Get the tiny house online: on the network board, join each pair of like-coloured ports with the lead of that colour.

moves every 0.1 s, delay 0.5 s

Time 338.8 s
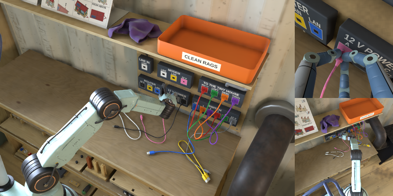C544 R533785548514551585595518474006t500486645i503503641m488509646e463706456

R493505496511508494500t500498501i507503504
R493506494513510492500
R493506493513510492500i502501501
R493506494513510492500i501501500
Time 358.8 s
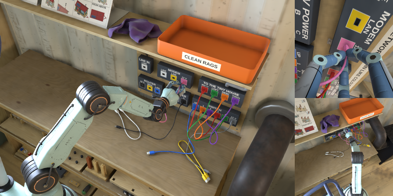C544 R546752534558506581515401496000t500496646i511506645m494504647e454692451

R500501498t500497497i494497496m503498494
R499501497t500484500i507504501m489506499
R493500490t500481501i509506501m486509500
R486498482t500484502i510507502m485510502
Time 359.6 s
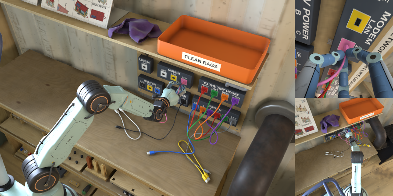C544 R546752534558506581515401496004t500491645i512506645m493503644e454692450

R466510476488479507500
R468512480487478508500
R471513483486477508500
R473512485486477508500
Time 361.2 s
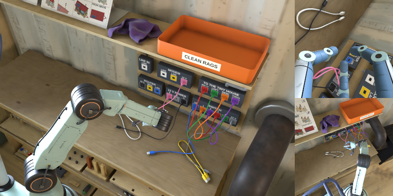C544 R498769503464560571513428568029t500478647i519512646m481511647e452684436

R470519491487478508500
R467520491487478507500
R466521491488481507500
R467520490491484506500
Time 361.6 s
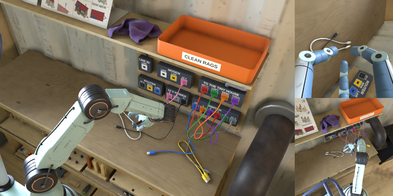C544 R486776498438566542495443582029t500478647i519512646m481511647e457690443

R470518490495490504500
R477514493498496501500
R487507496499499500500
R496502499
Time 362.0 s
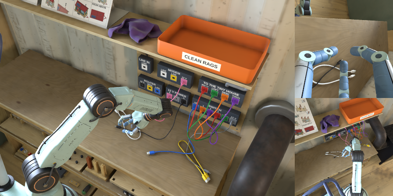C544 R472784493422563506473458587029t500478647i519512646m481511647e458698452

hold
hold
hold
hold
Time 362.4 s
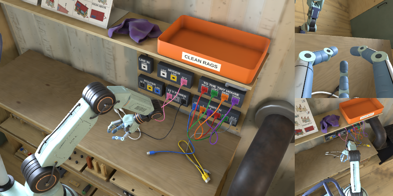C544 R460792488419558488461464585029t500478647i519512646m481511647e456700458

B500497500
B500493500
B500488500
B500483500
B501479500
B501475500
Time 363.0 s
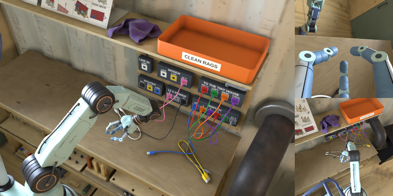C544 R459793488419558487461465585029t500478647i519512646m481511647e456700458

B500472499
B500469499
B501467500
B501465500
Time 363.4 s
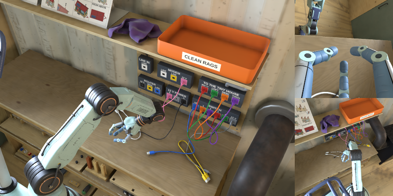C544 R464793485419558487461465585029t500478647i519512646m481511647e460700456

B500463500
B500463499
B501463499
B501464500
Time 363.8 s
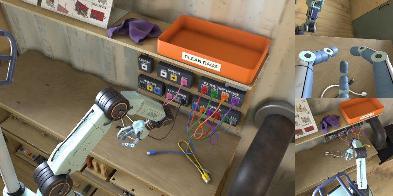C544 R475792478419558488461465585029t500478647i519512646m481511647e471700449

B500467500
B500469500
B501472500
B501475500
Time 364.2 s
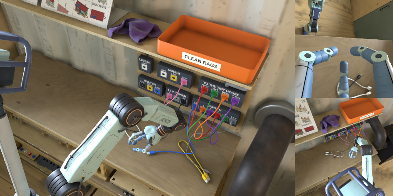C544 R489792470419558488462465585029t500478647i519512646m481511647e484700441

B500479499
B500483499
B500488500
B500493500
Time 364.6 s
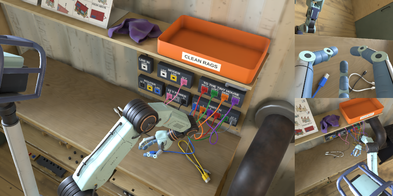C544 R501792463419558488462465585029t500478647i519512646m481511647e497700434

hold
hold
R500500501
R507498506501500499500
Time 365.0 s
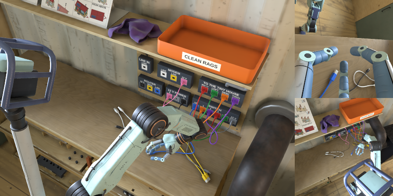C544 R509792458419558488462465585029t500478647i519512646m481511647e506700429

R514497513501500498500
R518500522501500497500
R519504529501500495500
R517510534501500495500
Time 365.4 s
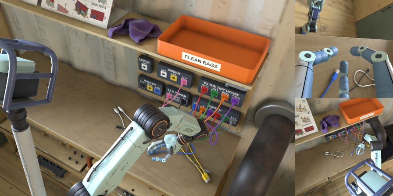C544 R510793458419558488462465585029t500478647i519512646m481511647e507700428

R514515535501500496500
R509521530500499498500
R503524522499499499500
R497523513
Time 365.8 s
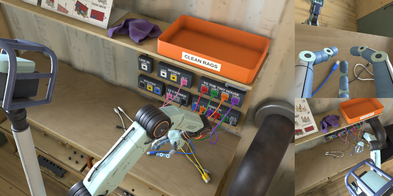C544 R516792465422561488460465585029t500478647i519512646m481511647e509703430

R494519506
R495511501
hold
R500500500
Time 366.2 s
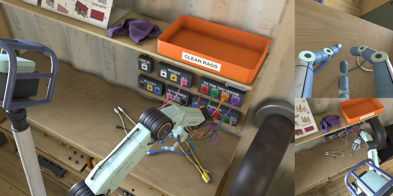C544 R522800479425564487457467584029t500478647i519512646m481511647e511715437

hold
hold
hold
hold
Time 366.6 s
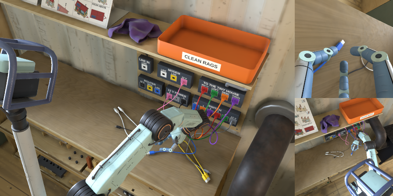C544 R520806481425565487457467584029t500478647i519512646m481511647e512721440

R501500500
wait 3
R492509501499496506500t500498500i501500500m499501500
R483518502498492511500
R480523500499494508500t500499500
R481522497
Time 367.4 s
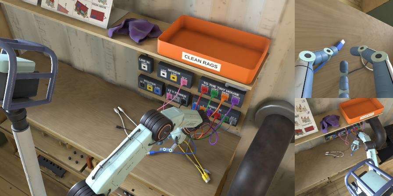C544 R520806482425565487457467584029t500478647i519512646m481511647e512721440

R488517496500500501500
R495511498
R499506500
Rm499500500
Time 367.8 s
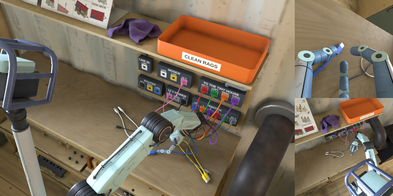C544 R515811482420557481455464582031t500476647i520512646m480512647e513727443

hold
Rm497499501
R499501500t500506500i495497500m502496501
R498501500t500512500i490494500m508493501
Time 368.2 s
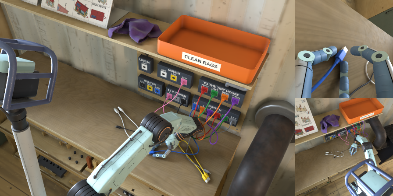C544 R511817481419556480455464582030t500476647i520512646m481512646e512730445

R497502500t500512500i490494500m509493500
R498502500t500503499i496498499m503497499
R499502500t500504497i494497496m506495495
R500502500t500506496i494497496m507493495
R500502500t500508497i494496497
R500502500t500508497i495497498m507492496
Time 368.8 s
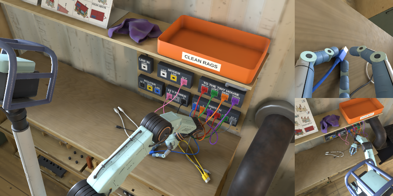C544 R511818481419556480455464582021t500482647i517510647m484510647e512730445

R500501500t500508497i496497498m508490495
R500499500t500508496i496497497m509488494
R499497500
R499496500i496498498
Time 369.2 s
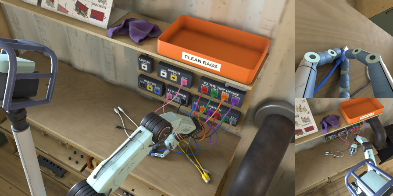C544 R510819481419556480455464582010t500485646i508505644m489509646e512730445

R500498500t500509496i497499499
hold
Rm508488494
R500498501t500511495i496499497m510486492
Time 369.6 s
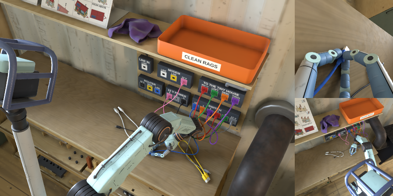C544 R510819481419556480455464582006t500487646i505503643m489510646e512730445

R499490502t500512494i494498496m512485491
R497480503501501499500
R496474503504506498500i495498497
R496472503507512497500m512485490
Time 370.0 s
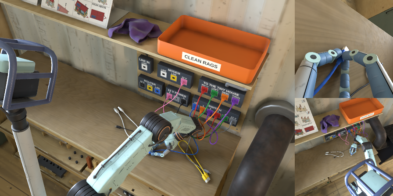C544 R510818481419556480455464582006t500486646i504502642m489509646e512730445

R496473502509518495500
R495475501510521493500
R495477501510522492500
R495477502509523492500
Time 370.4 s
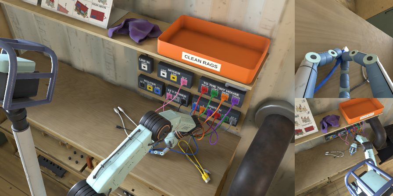C544 R509813481420556481455463582005t500486646i503502641m489509646e511726445

R495478502508523491500
R494478503508523490500t500513493i496498498m512484490
R493478504507523491500
R493477504506523491500
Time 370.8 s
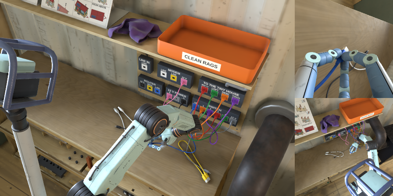C544 R507802483423563508473455585005t500486646i503502641m488508646e506706435

R493476506506524491500
R492476508506524491500i497499498m512484490
R492475511507523493500
R492474514508524495500
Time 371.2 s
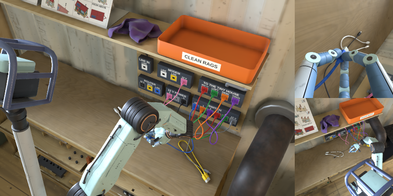C544 R505792485441569542496446584005t500486646i503502641m488508646e495686423

R492474519508525499500
R491475524508524503500i498499499
R493480530509523507500
R496487533509522510500
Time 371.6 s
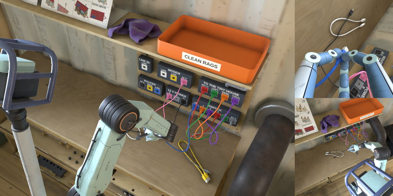C544 R503782489470570565517437576005t500486646i503502641m488508646e479673412

R499496536509521513500
R500502537509520514500
R502507538509520515500
R504512538509520514500i499500500m512483490
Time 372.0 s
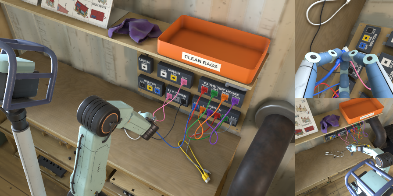C544 R500771497498562579540428557005t500486646i503502641m488508646e466667404

R506517538509521513500
R507520540508522513500
R509522541508522512500
R511523542507521510500
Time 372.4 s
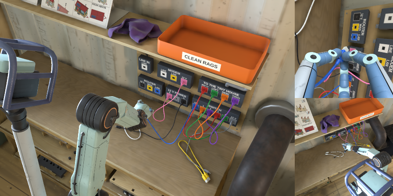C544 R499768513514552584568433531005t500486646i503502641m488508646e465669410

R512522538505516507500
R513518533504511504500
R513512526
R511507520501502500500
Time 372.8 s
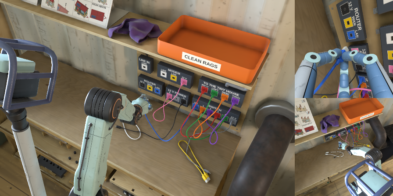C544 R501774529529547583585448499005t500486646i503502642m488508646e467676426

R507502511
Rt499509495i504502502m508488493
Rt499509495
Rt499510495m509488493
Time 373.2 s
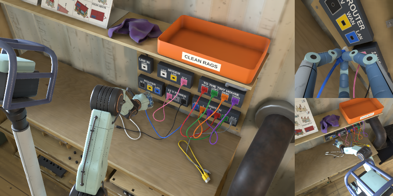C544 R506783546543545578588460475005t500486646i503502642m488508646e468688443

Rt500508496i499499499m508491494
R504499505501499499500t500505498i501500500m505493497
R510498513501498498500m504493497
R512498514500498498500m505492497
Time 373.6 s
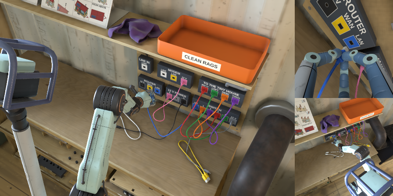C544 R509785551544545578588460473005t500486646i503502642m488508646e469692446

R507500508
R503500503
R501501501
R501501501
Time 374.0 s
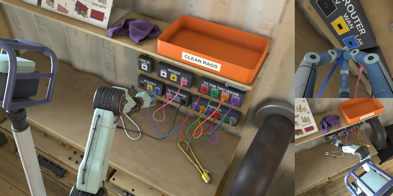C544 R509785552544544578587460473007t500486646i506503643m488509646e469693447

R502501501
R502501501m505493497
R501501502
R501501502t500506497m506492496
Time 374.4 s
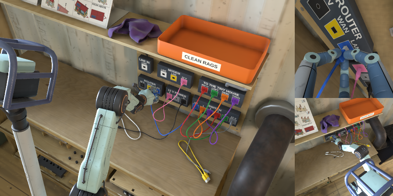C544 R513784556544543579587458475009t500486646i507504643m488509647e471695448

R502500502t500507497i498499499m507491495
R502500503t500508496i497499498m508490494
R502499503t500509496i496498498m509490494
R502499503i496498498m509489493
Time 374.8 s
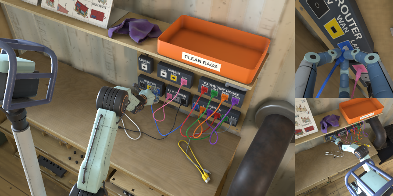C544 R513785556544543579587458475009t500486646i507504643m488509647e471695448

hold
hold
R501499502500500500500t500512494i496497497m511488492
R500499502498500501500i495497497
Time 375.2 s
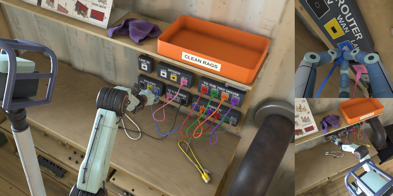C544 R513785556544543579587458475007t500486646i506503642m488508646e471696449

R500498502497500501500m512487492
R501498502497500500500
R502499503497500500500
R502499502
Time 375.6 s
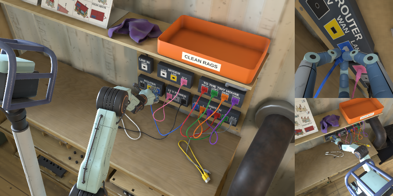C544 R513785557543543579587458475006t500486646i504503642m488508646e471696449

R503500502
R503502502
R502502502
R501502503
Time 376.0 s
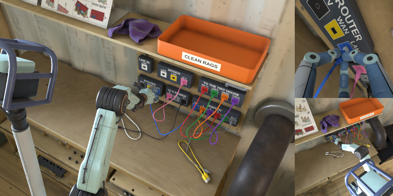C544 R513784557543547577588458477005t500486646i503502641m488508646e471695448

R500501503
R499499502t499512494i498498498
R500499502
R501500502
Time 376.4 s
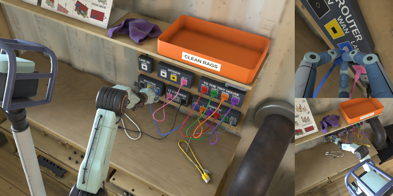C544 R513784557543548577588458477005t500486646i503502641m488507646e471695448

hold
R501500502
hold
hold
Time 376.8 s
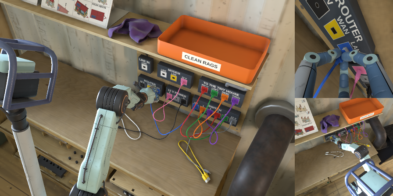C544 R514785557543548577588458477005t500486646i503502641m488508646e471695448

Rt499515492i495496497m516484488
R502500503500500501500t499523487i486491489m525479479
R503499504t499526484i482489485m529478474
R504500505500501501500t499526484
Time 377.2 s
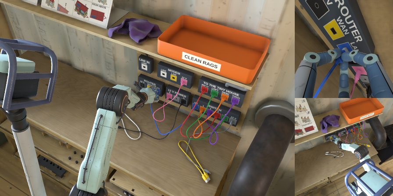C544 R514784557543548577588457477005t500486646i503502641m488508646e471695448

R504501506t499526483m529477473
R504501507t499526483
R505501508
R506501509
R505501508t499526483i484491487
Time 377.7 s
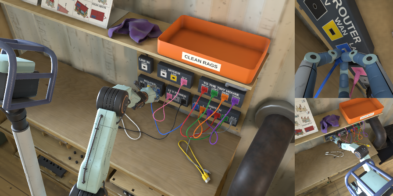C544 R514784558543548576588458477004t500487646i502501640m488507646e471696449

R506501509t499525484i485491488
R507501511i483490485m532482474
hold
hold
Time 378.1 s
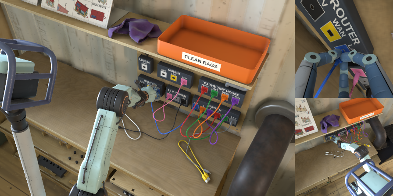C544 R515784559543549576588459477003t500487646i501500640m488507646e472697449

Ri486492489
hold
R505502507t500519489i489494492m524485483
R502501503t500507497i496498498m509494496
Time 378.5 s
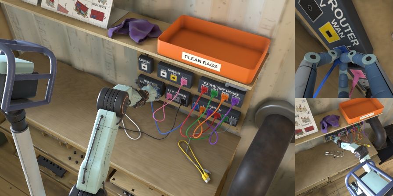C544 R516784560543549576588459477003t500486646i500499638m487506646e472697450

R500500499t500499500i501500500m499500500
R499500498t500497500i502501500m498501500
R498499497
R496494491500500501500
R493487484
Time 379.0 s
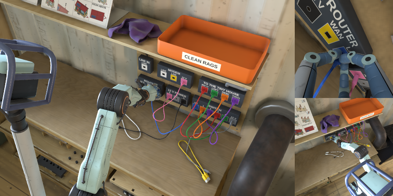C544 R516784560543549576588459477003t500487645i499499637m488508646e472697450

R492479475500500500500
R492473468500499498500i506504504m499500500
R494468460501496496500t500499500i510506506
R497465453501493493500t500499501i512507507m498500500
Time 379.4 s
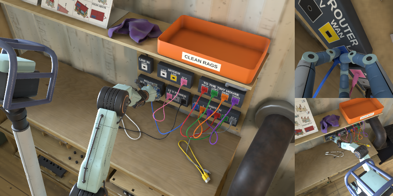C544 R515783559543549576588459477006t500483646i500500637m486509646e472696449

R502467448502492492500i510505505
R507471444502491491500t500499501i506504504
R513479443501491492500i504502502
R518489444500491494500
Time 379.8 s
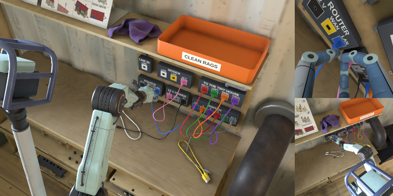C544 R512773547542548577588458478008t500484646i503502639m486509646e469686440

R524502448499491496500
R527515453497492499500i501501500
R530527461494492502500
R531536468492490505500
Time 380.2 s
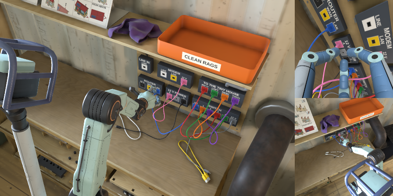C544 R513760524538540583584447487018t500482647i514508646m485509646e467673420

R532544474491489507500
R531549479491488509500
R530551484491487509500
R527550489491488508500
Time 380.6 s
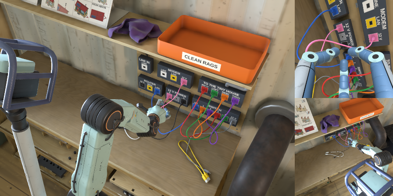C544 R523763502528541587583444500020t500482647i516509646m484509646e469669408

R522547492492490507500
R517541496494492505500
R512534498496495502500
R508527499498498501500
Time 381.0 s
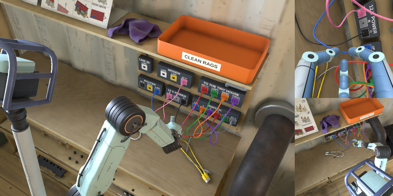C544 R536783492508554584587455521020t500482647i516509646m484509646e486676413

R504515499
hold
hold
hold
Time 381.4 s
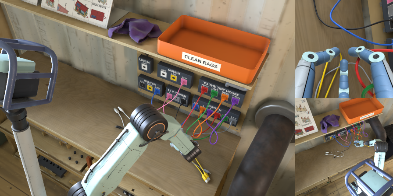C544 R545803489491563577586466538020t500482647i516509646m484509646e505691418

R502508507
R503517513
R501521515
R499518514
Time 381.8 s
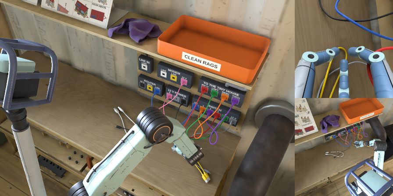C544 R547808488490564577586467539020t500482647i516509646m484509646e510696420

R499514509
R499510504
R500505501
Rm499500501
